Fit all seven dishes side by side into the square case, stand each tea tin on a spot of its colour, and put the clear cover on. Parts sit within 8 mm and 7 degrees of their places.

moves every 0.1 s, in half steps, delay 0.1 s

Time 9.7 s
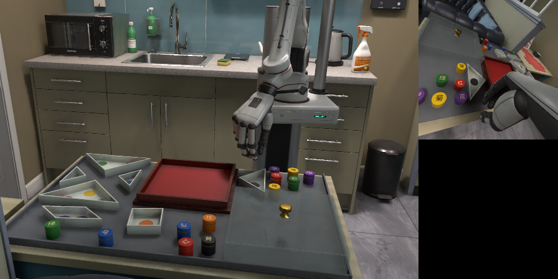C521 R541625555506600506429508430016t521548677i533585678m509585678r486557594l470556585e578480642

B502493499
B504484497
B505475495
B507466494
B509459493
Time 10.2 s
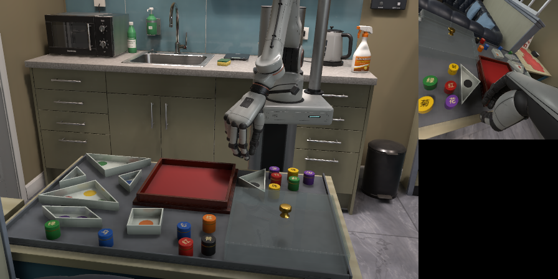C521 R532625553506600506428508431016t521548677i533585678m509585678r486557594l470556585e572480640

B510452491
B511446490
R499500501 B512441489
B513438489
B514434488
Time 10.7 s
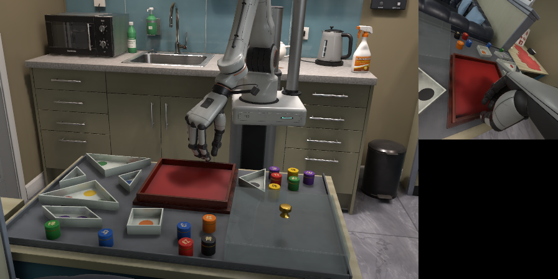C521 R498625550506600505426508433016t521548677i533585678m509585678r486557594l470556585e543480635

B514434488
B514433488
B514433488
B513436488
B513438488
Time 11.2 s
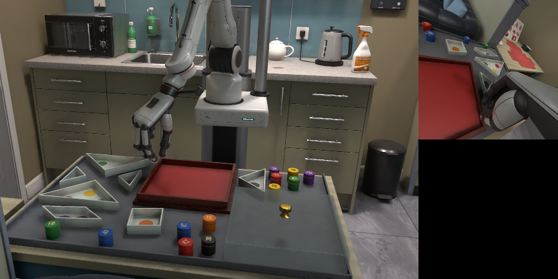C521 R455625547507600505423508437016t521548677i533585678m509585678r486557594l470556585e504480630

B512443490
B511448491
B509455492
B508462492
B507469494
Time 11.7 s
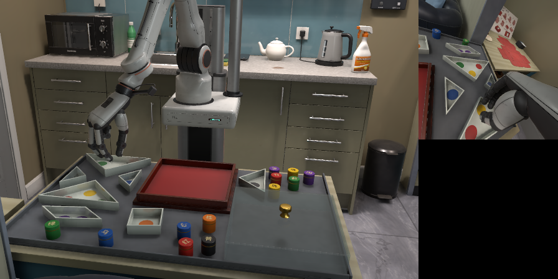C521 R421625546507600505421509440016t521548677i533585678m509585678r486557594l470556585e472480627

B505478496
B503487498
hold
hold
hold
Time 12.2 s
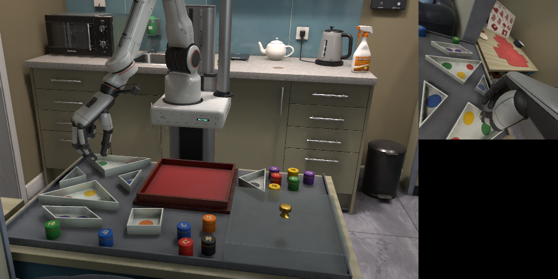C521 R411625546507600505420509441016t521548677i533585678m509585678r486557594l470556585e460480627

hold
hold
R499506501
R497516503
R497528503
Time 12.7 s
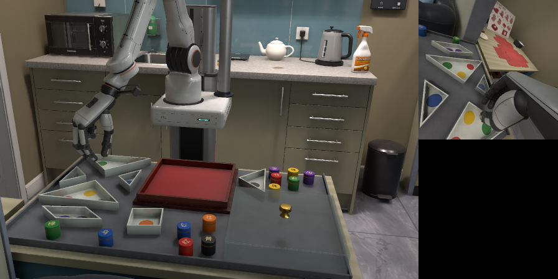C521 R411626546507600505420508441016t521548677i533585678m509585678r486557594l470556585e460480626

R498538504t500503500i500496500m500497500
R500532503t500506500i500494500m500495500
R501520501i500494500m500495500
R500508500t500505500i500494500m500495500
Rt500505500i500494500m500495500
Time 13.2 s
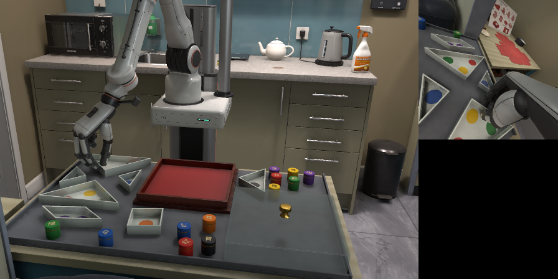C521 R411634546507600505420508441005t522553677i534579679m509580678r486557594l470556585e457482620

R500500503t500505500i500499500m500494500
R500502503t500506498i499496498m500498498
Rt501517493i498491496m499494495r500500496l500500497
Rt503527488i497486494m499489493l501500496
Rt503529488i497485494m499487494r500500496l501501496
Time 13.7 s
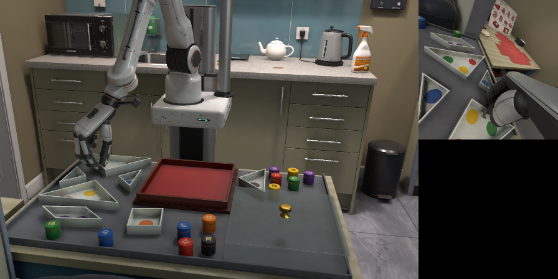C521 R411634546507600505420508441000t522556676i534576678m509576677r486557591l470556583e457483620

Rr500500496l501501496
R500496500r500500496
R500488500r500501496l500501497
R501474501r500501496l500501497
R507452502
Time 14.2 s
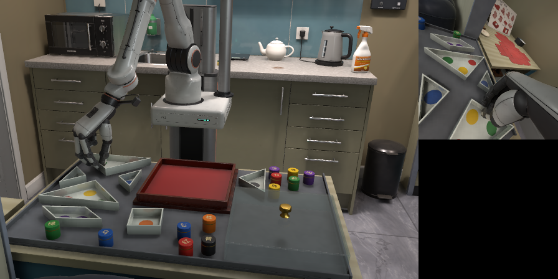C521 R411633546507600505420508441000t522556676i534575678m509576677r486558585l470557577e457483620

R516434499m499488494r500501496l500501497
R534430495
R557436490500498500500
R580456485499500501500i496487495r499502498l500501498
R601480481499500501500
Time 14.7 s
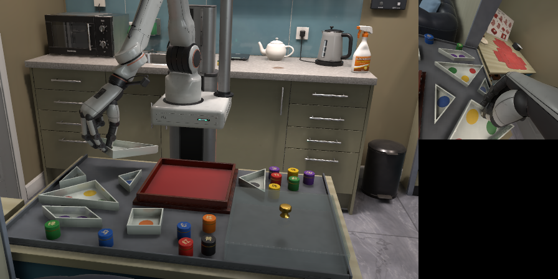C521 R420616544505600503420506441000t522556676i534575678m509576677r486559581l469559573e465477633

R612496479499500501500
R617500478499500501500
R618500476
R618502479500498500500
R615504479497498500500
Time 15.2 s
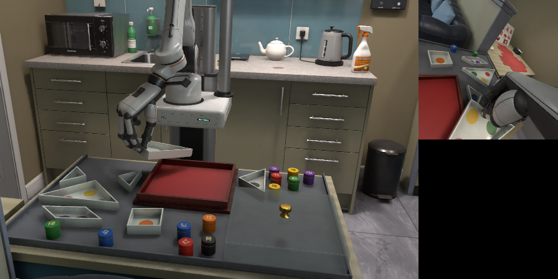C521 R451615538502600501419502441000t522556676i533575678m509576677r486560579l469559572e472477635

R612506479
R598508481499500499500
R580508485
R554506490
R530502494500498497500
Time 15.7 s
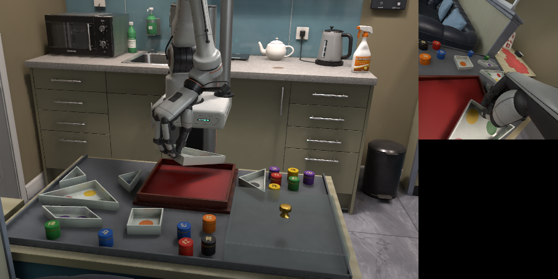C521 R477617534500600499419499441000t522556676i533575678m509576677r486560579l469559572e480479628

R511500497
hold
hold
hold
R499500501503502494500
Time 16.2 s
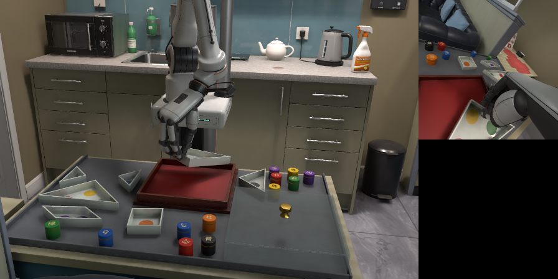C521 R479617533500600499420499440000t522556676i533575678m509576677r486560579l469559572e481479626

R497504500506502492500
R496506498509502489500
R496508498509504486500
R497510500506502489500
R497512503
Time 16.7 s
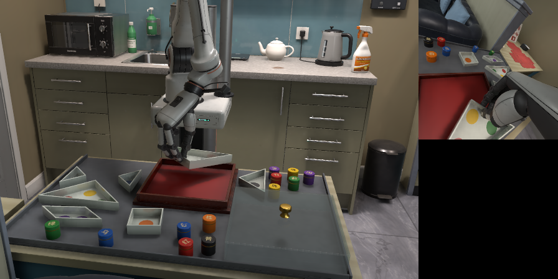C521 R479620533509599505419510443000t522556676i533575678m509576677r486560579l469559572e480480624

R498512504501500499500
R500512503
R501512501
R503512503
R504510504t504530487m499489494r500501500
